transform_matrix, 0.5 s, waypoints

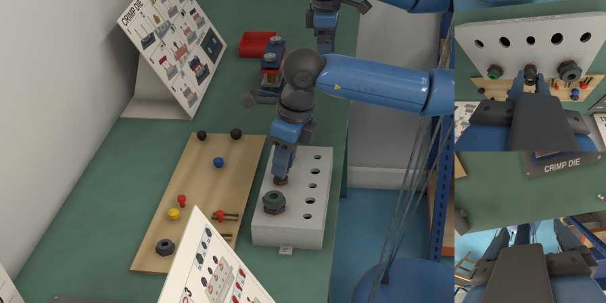R 315 -158 130, 0 0 -100, 0 -100 0, 94. L 366 229 86, 21 -5 -98, 25 97 1, 26. Base. Camera 181 1307 857, 22 -80 -55, -97 -21 -8
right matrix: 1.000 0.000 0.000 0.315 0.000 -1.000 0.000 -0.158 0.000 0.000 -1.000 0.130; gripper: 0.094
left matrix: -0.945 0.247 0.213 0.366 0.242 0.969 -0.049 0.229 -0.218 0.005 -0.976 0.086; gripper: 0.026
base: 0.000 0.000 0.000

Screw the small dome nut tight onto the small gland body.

right matrix: 1.000 0.000 0.000 0.315 0.000 -1.000 0.000 -0.159 0.000 0.000 -1.000 0.131
left matrix: -0.944 0.255 0.210 0.368 0.250 0.967 -0.049 0.229 -0.216 0.006 -0.976 0.078; gripper: 0.000
